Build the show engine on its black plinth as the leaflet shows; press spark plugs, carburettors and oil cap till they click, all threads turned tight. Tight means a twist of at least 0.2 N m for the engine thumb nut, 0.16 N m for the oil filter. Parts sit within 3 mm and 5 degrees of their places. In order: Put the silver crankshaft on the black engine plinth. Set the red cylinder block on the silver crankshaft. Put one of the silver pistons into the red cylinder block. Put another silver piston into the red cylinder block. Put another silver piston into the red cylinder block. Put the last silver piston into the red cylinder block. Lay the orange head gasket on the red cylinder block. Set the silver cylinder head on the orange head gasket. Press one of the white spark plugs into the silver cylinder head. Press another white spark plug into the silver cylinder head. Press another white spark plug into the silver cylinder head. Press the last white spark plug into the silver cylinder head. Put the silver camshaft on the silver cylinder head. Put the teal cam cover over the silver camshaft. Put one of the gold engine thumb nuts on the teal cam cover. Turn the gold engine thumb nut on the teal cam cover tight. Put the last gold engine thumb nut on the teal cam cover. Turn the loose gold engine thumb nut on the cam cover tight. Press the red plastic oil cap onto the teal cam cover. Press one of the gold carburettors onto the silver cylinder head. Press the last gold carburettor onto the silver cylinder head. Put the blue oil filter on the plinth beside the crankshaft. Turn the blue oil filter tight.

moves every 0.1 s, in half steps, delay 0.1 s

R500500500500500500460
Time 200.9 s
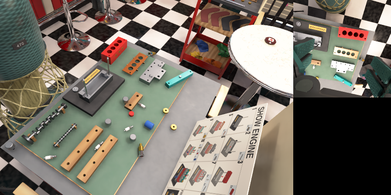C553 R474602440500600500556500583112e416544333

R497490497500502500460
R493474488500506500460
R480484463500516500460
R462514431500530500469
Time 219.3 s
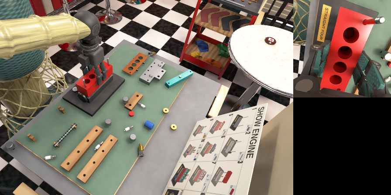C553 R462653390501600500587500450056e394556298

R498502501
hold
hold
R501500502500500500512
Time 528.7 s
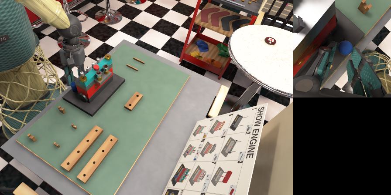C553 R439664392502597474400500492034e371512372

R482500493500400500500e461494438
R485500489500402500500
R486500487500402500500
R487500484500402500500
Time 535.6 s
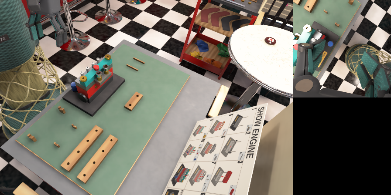C553 R428611392494597475403500525080e336500357

hold
hold
hold
hold
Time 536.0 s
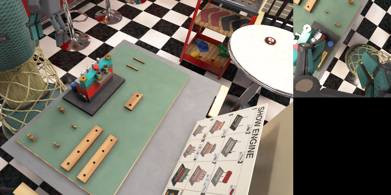C553 R428611392494597475403500525080e336500357

done
